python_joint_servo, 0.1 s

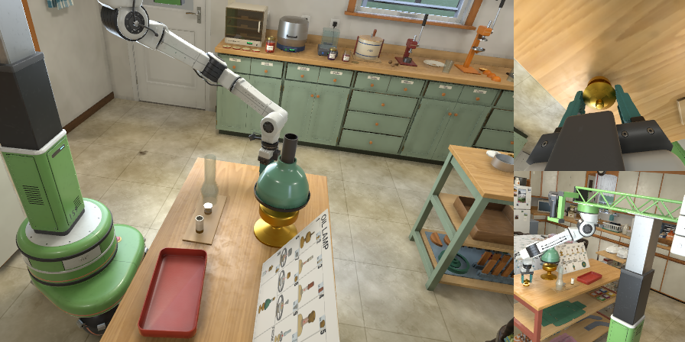R joints -49 60 103 64 -67 -67 0, 827 64 52, 0 0 -100, -40 -91 0, 56. Torso joints 611. Base. Camera 782 -1097 840, 0 83 -56, 99 6 9
arm.servo_j([-0.847, 1.051, 1.802, 1.123, -1.168, -1.162, -0.006])
arm.gripper.move(0.056)
torso.move(0.611)
base.move(0.000, 0.000, 0.000)

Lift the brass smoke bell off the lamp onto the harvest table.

arm.servo_j([-0.841, 1.046, 1.800, 1.113, -1.166, -1.159, -0.003])
arm.gripper.move(0.051)
